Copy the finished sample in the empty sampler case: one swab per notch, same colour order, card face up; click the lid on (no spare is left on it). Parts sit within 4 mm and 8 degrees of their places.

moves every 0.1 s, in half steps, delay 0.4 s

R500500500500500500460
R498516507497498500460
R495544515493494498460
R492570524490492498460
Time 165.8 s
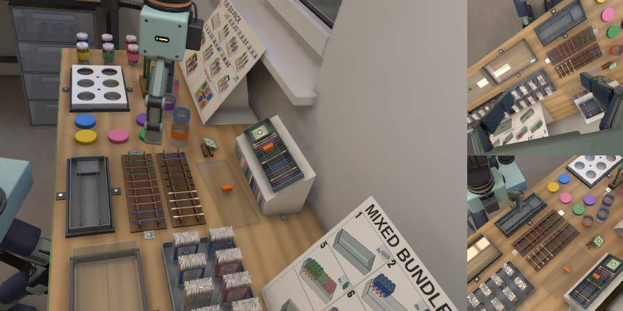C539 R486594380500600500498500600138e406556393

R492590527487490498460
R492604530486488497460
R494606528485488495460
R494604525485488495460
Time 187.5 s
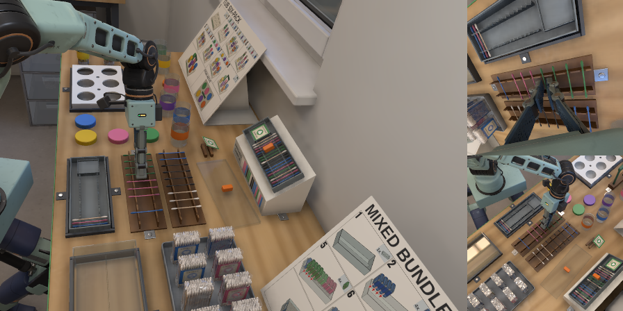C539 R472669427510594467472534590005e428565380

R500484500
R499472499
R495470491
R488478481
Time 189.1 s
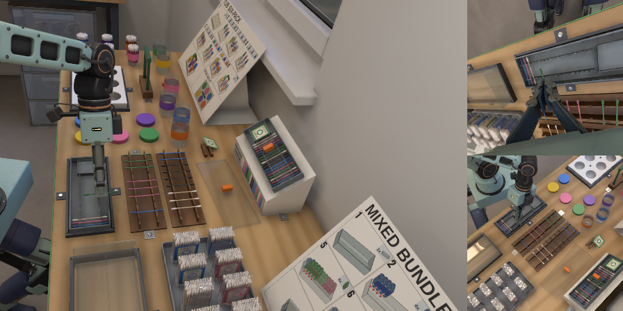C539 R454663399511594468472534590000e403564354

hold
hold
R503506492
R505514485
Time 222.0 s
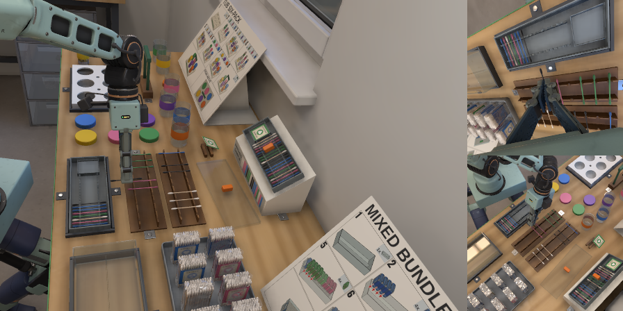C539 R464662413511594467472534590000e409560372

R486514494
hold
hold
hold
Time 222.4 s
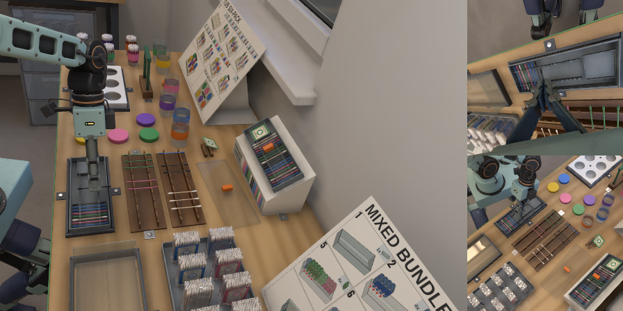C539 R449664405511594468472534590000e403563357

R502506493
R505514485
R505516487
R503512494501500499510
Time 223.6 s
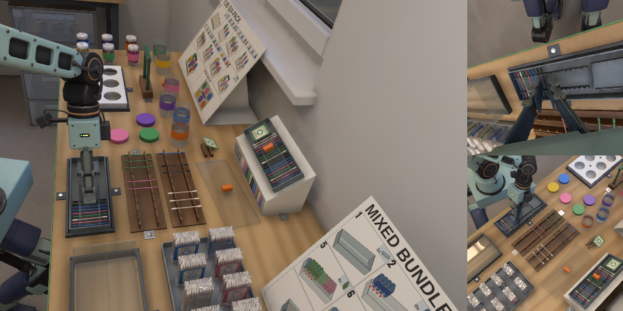C539 R448668402510594468473534590009e403564356

R585500508e528484553
R590500508e537490553
R593500508e550502541
R595500507e563514523
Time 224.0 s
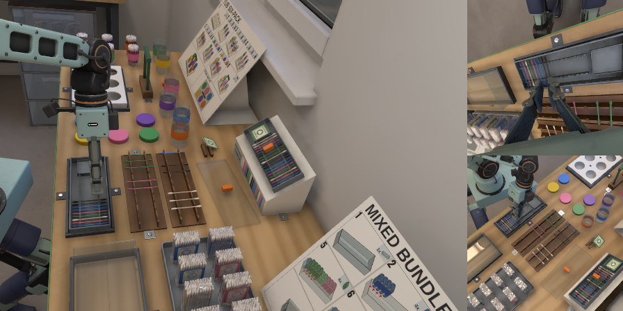C539 R454661402510594468473533590012e404564355

R596500508e573526510
R593502508e576534505
R588508508
R579512508
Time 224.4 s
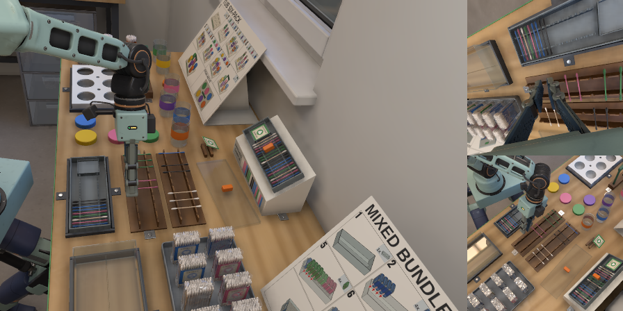C539 R474661404509594468473534590012e413562366

R559518507
R537522504
R517514500
hold
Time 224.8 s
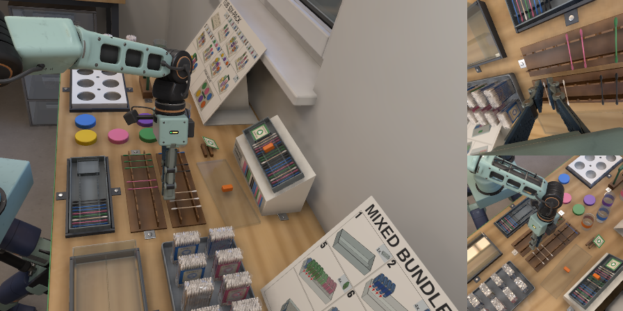C539 R494661405509594468473533590012e429569367

hold
R502512493499498499500
R503522489
R502522490
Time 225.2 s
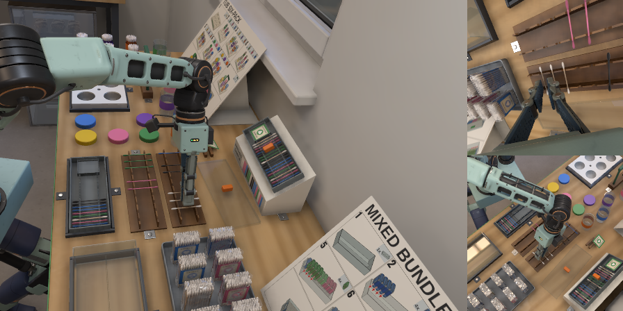C539 R503665406509594468473534590012e437575368

R500512494
R501504499
R500502500
hold
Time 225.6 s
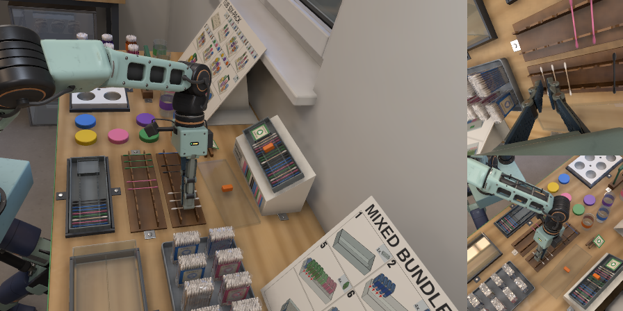C539 R503667404511594467472534590012e438575368

R500500500500500500488
hold
hold
hold
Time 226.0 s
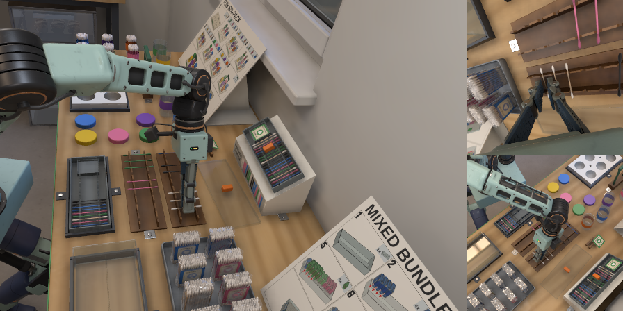C539 R504669404511594467472534590012e438576367

hold
hold
R500496500
R500484500
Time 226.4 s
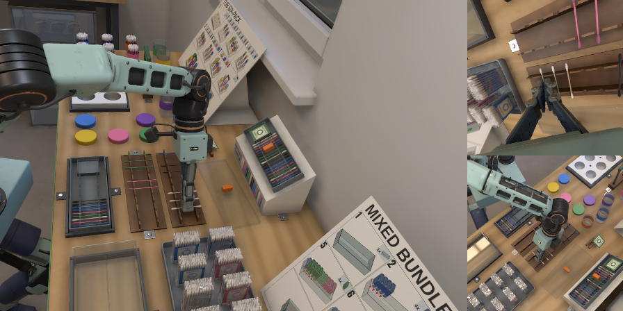C539 R503669404510594467472534590001e438576367

R497472500
R487470501
R472476502
R448486503
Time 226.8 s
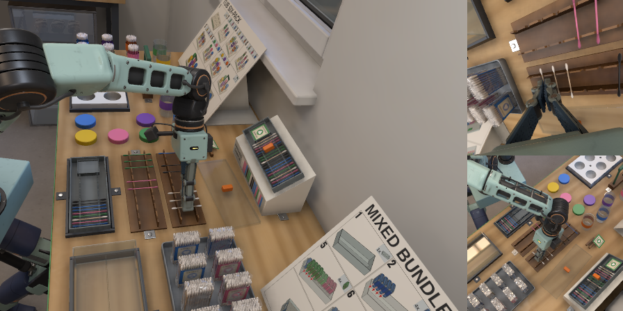C539 R503668404510594467472534590000e438575367

R428496502
R414498502
R404498503
R404500503
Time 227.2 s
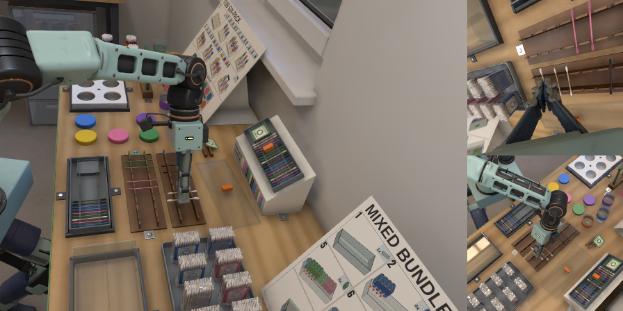C539 R499662404511594467472534590000e434572367

R402500505e428474500
R402500505e440488483
R404500503e458500465
R409504503e474508458
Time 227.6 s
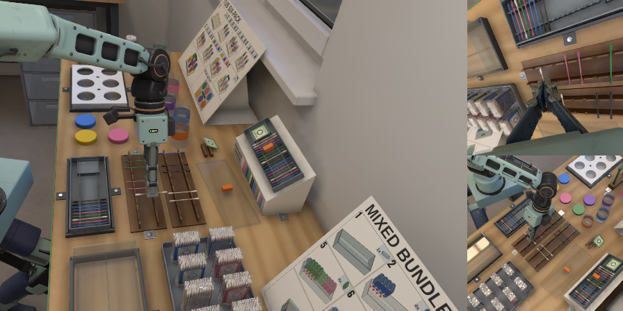C539 R480662405512594467472535589000e419564368

R419510502e484510463
R439516503e493506479
R463518502e499502493
R482512501e501500499
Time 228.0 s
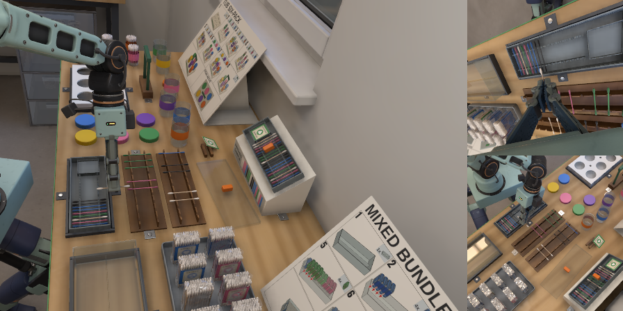C539 R458662406512594467472535589000e405561365

Re501502499
hold
hold
R503508492
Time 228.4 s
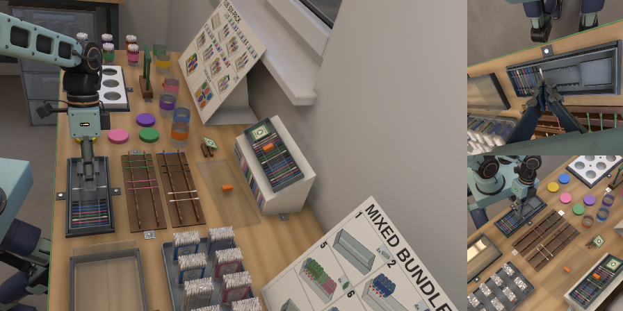C539 R447666407511594467472535589000e402562360

R506514486
R505516487
R502512493500502500510
R501506499
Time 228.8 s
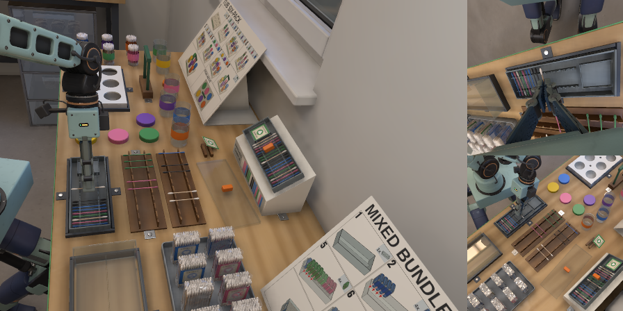C539 R447666407510594467472534590000e403562360

R501500501
R500486500
R501472501e501508477
R508464512
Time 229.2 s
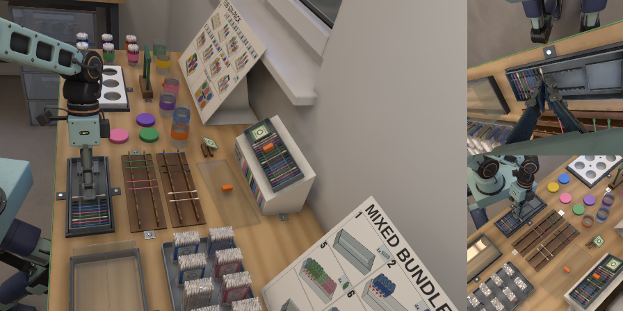C539 R447669404510594467473534590009e402562360

R518464525
R531476545
R544492561e509472591
R541500558500498500495e505476589
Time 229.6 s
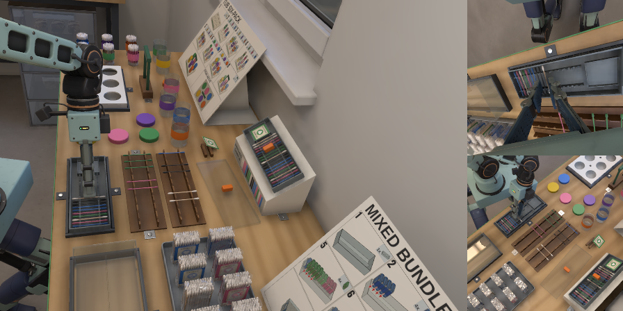C539 R448665405510594468473534590016e402563358

R533500546e495482579
R527500537e490486570
R529500539e504494554
R529502542e543508519
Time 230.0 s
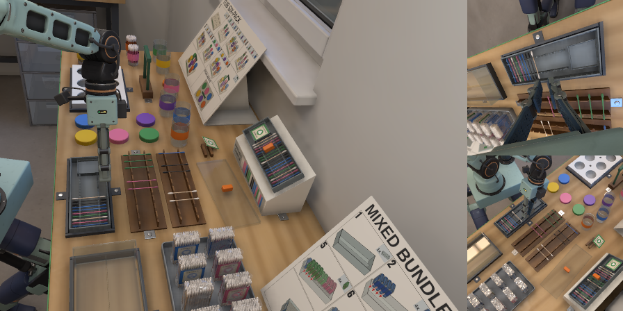C539 R455661415510594467473534590016e404559369

R533506546501500499500e584522492
R534508548e596532491
R530514543
R523520533
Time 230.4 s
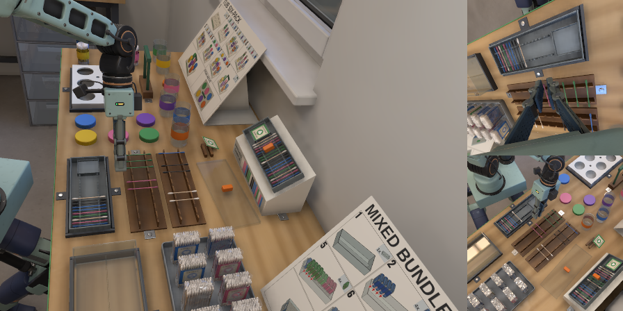C539 R461660422510594467472534590011e403556385

R514518520
hold
R501500501
hold
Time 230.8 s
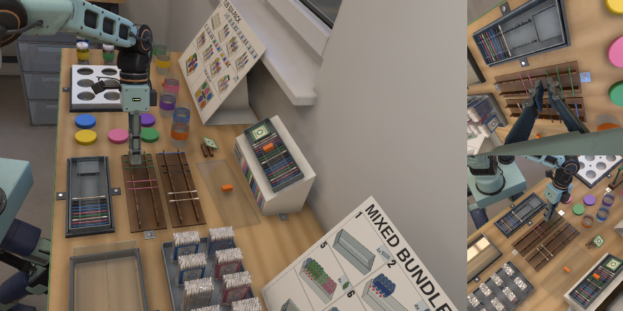C539 R468662432510594467472534590011e422562385

hold
R502506496
R503518492
R504522490
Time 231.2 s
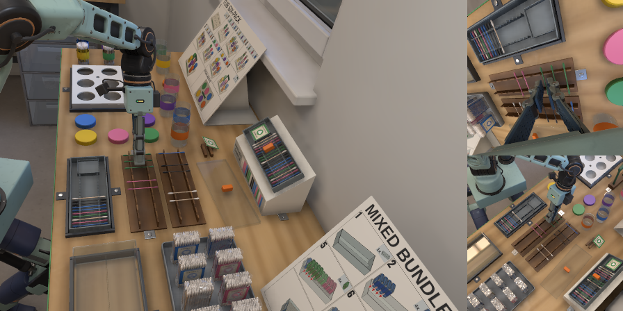C539 R470665435510594467472534590011e426564386

R503516494
hold
R500502500
R500500500500500500489
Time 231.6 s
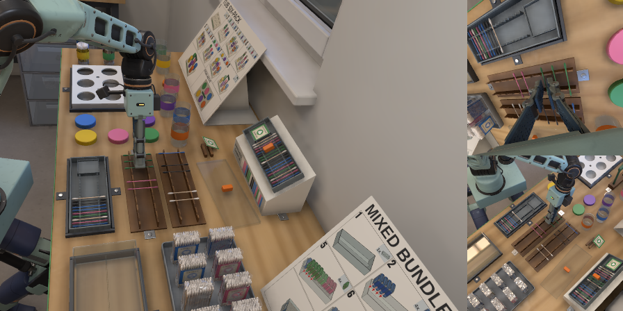C539 R470667434510594468472534590011e427564386

hold
R500500500
hold
hold
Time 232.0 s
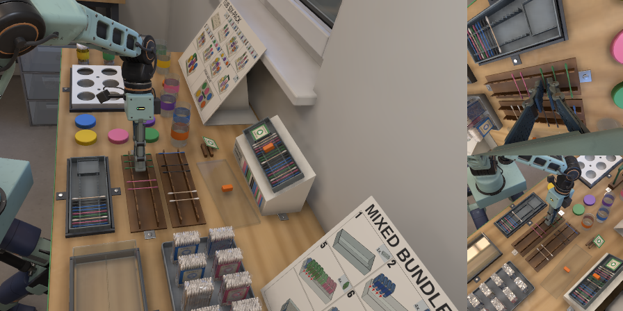C539 R471668433510594468472534590011e428565385

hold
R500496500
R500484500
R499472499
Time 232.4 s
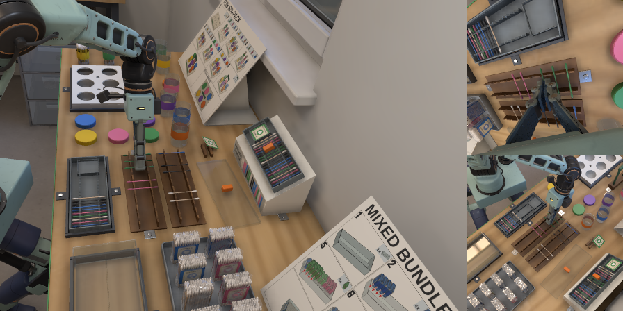C539 R471668433510594468472534590001e428565385

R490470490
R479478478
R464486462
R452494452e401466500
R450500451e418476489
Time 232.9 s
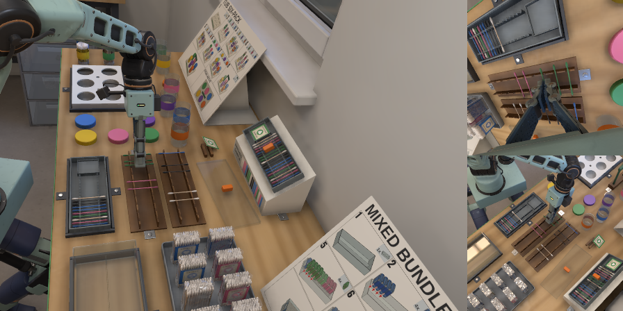C539 R471665433510594468472534590002e425564385

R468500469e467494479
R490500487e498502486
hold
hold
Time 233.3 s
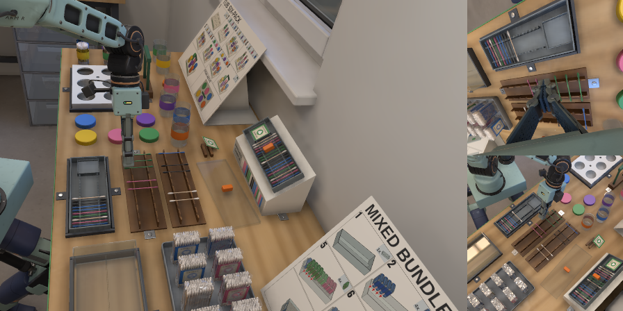C539 R463662426511594468472534590000e410558384

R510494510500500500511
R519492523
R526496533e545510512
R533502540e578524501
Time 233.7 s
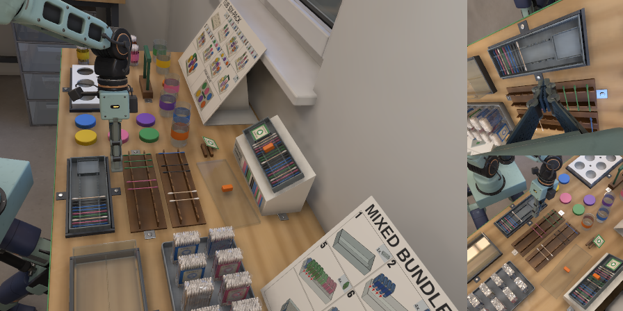C539 R459662422511594468472534590000e405557381

R536508543
R530516540500500500500
R523520530
R514516517
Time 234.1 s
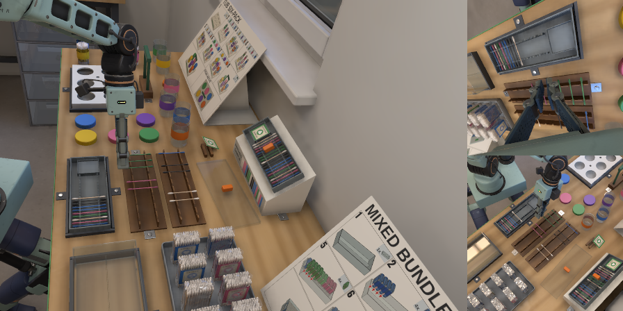C539 R462661426511594467472534590011e410558384

hold
R500500500
R500500500500500500500
R500500500
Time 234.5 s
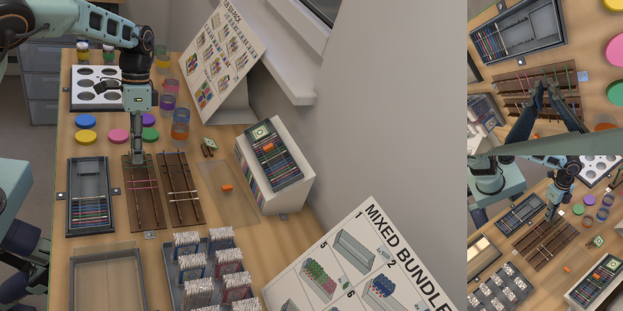C539 R469664434510594467472534590011e425563386

hold
R500508494
R503520489
R503522489
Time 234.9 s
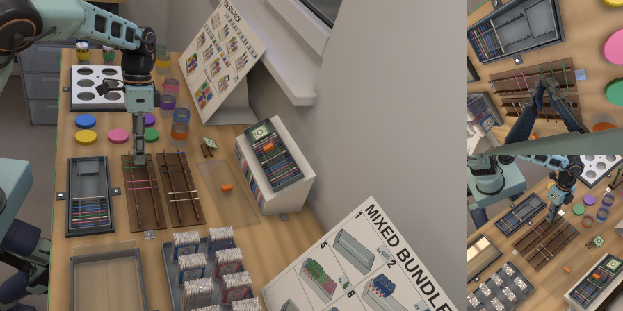C539 R470665435510594467472534590011e427564386

R502516493
hold
R500502500
R500500500500500500489
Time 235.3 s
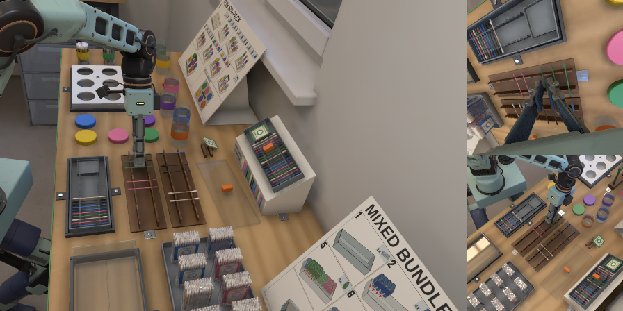C539 R470666434510594467472534590011e427564386

hold
hold
hold
hold
hold
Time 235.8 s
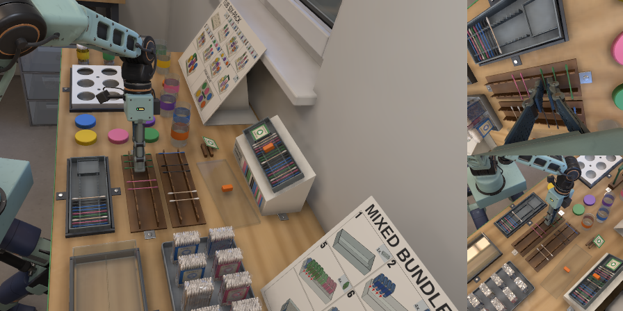C539 R470669433510594467472534590011e428565385

hold
hold
hold
R500488500
R500472500
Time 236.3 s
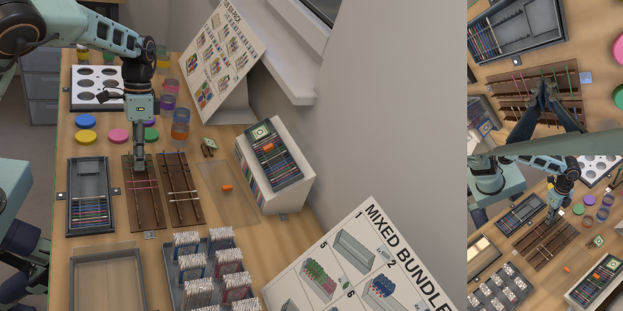C539 R470669433510594467472534590001e428565385

R493470493
R485476484
R468484467
R455490452e401464497
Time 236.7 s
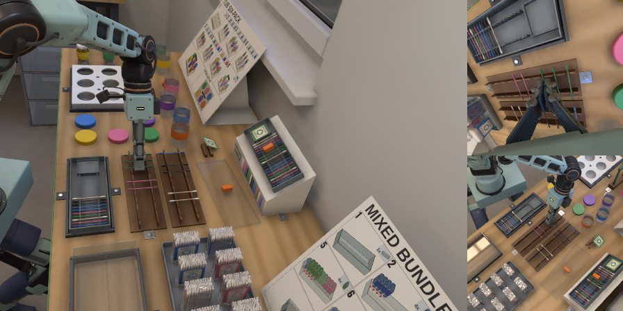C539 R470668433510594467472534590000e427565385

R449498449e405472493
R454502455e459494459
R459500457e498510428
R456500454e496514424
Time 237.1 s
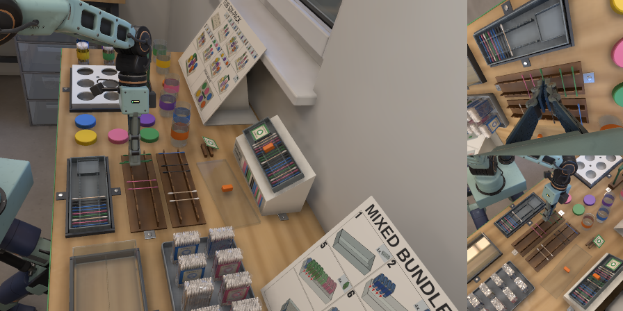C539 R467662429510594467472534590000e418561383

R449506446e486516422
R455514452e489516436
R468520467
R482518484
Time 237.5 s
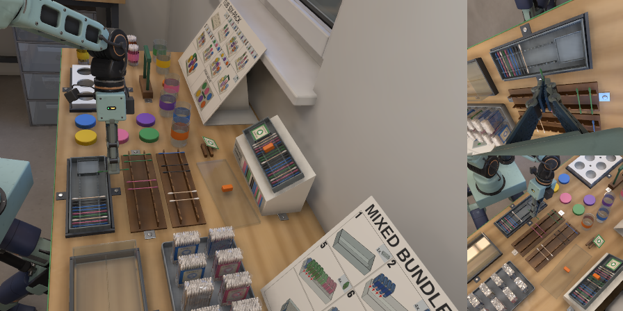C539 R456662419511594467472534590000e406558375

hold
hold
R501500499
R503506492
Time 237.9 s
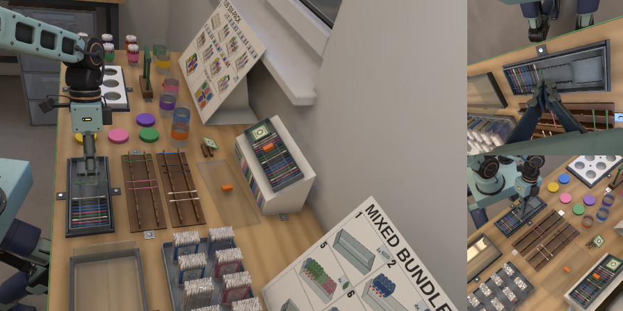C539 R447665409510594467472534590000e404562361

R505514485
R505514487501500499500
R503512494501500499510
hold
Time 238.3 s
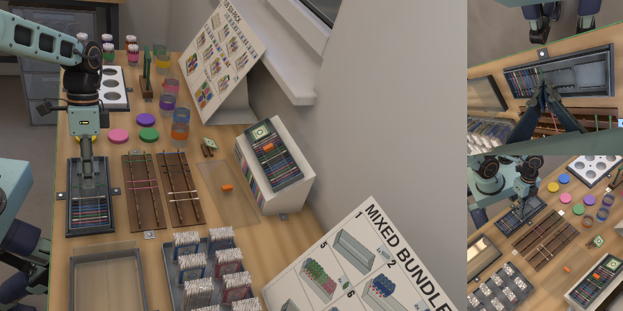C539 R446666409510594467472535590000e404562361

R500500500
R500486500
R501472501e502506482
R505464509e504504490
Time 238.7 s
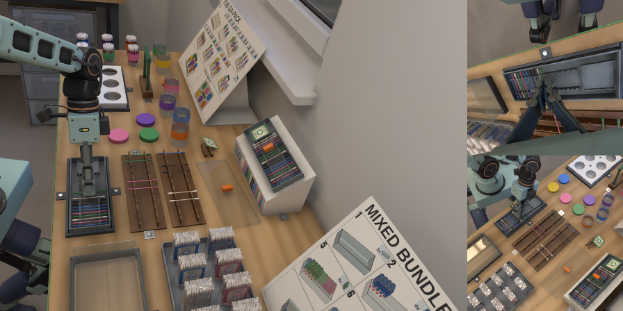C539 R447669406510594468472534590002e403562360

R512466522e504496513
R523476542e506484550
R533490555e504474582
R541498566499500501495e499470609
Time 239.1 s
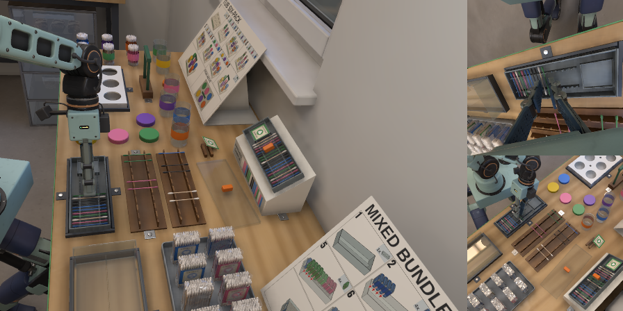C539 R447666406510594468472534590016e403563358

R541502569e487474620
R537500559e488484597
R528498547503500497500e520498544
R526500542e561514500
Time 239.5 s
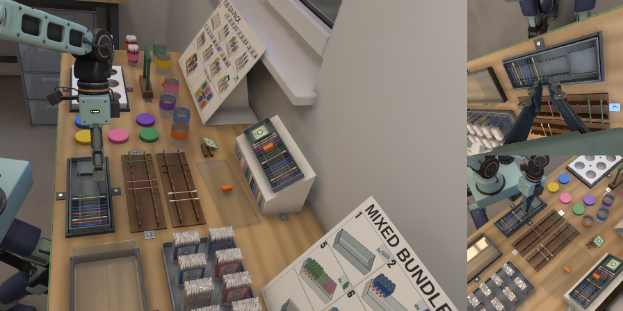C539 R452661415510594467472534590016e404559368

R527504543e587526487
R533508552e598536498
R531514553
R524520540
